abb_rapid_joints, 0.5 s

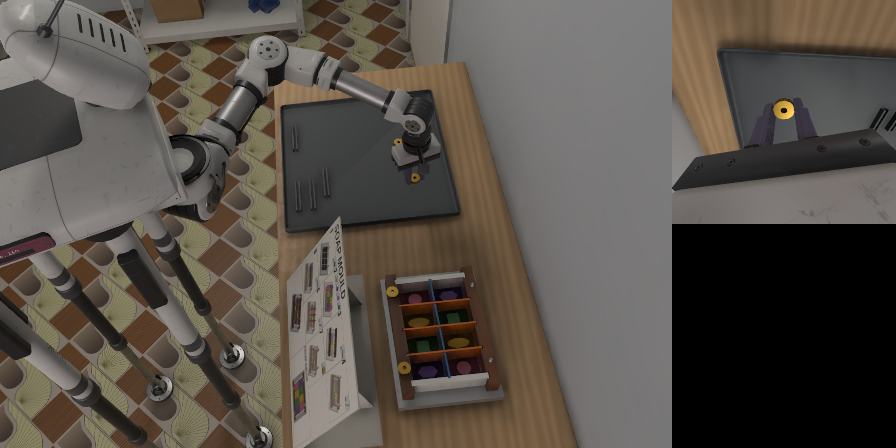R joints -49 101 104 96 81 74 46, 774 21 111, 1 0 -100, -100 3 -1, 26. Torso joints 683. Base. Camera 298 -845 1336, 16 55 -82, 93 -37 -7
MoveAbsJ [-48.5,101.0,104.4,96.4,80.8,74.3,46.2], vmax, fine, tool0;
g_MoveTo 25.9;
Set_torso [682.9];
Set_base [0.0,0.0,0.0];

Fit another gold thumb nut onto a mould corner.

MoveAbsJ [-34.8,101.6,103.9,94.8,79.9,75.5,28.6], vmax, fine, tool0;
g_MoveTo 19.1;
